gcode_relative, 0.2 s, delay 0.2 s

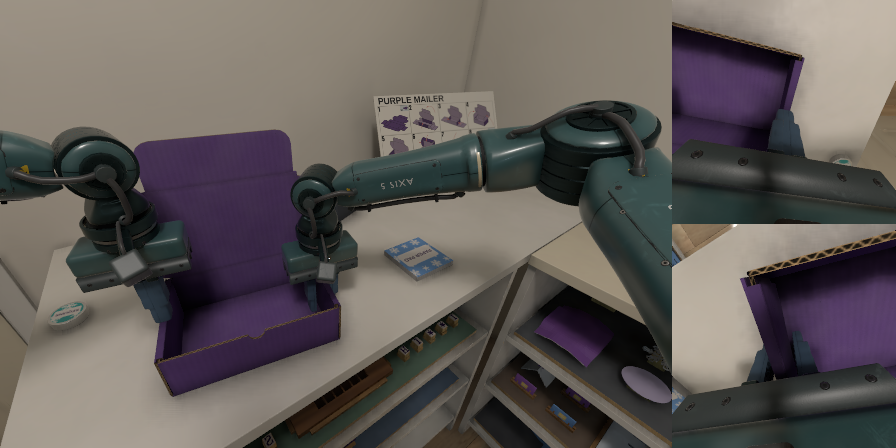R 476 -103 15, 0 0 -100, -11 99 0, 24. L 448 125 87, 1 0 -100, -10 100 0, 0. Base. Camera 113 -25 394, 82 -23 -52, -27 -96 0

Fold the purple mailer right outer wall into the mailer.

T1 G91 G1 X-0.5 Y0.1 Z36.4
